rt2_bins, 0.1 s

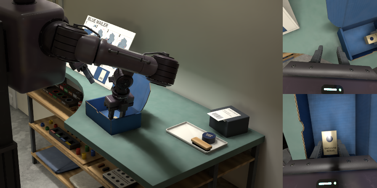R 399 -60 34, 5 25 -97, 98 -17 0, 41. L 449 167 133, 42 -27 -87, -54 -84 0, 40. Base. Camera -722 -1370 901, 64 66 -40, 73 -69 3

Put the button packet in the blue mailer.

0 128 128 127 128 128 128 136 128 128 128 128 128 128 161 128 128 128
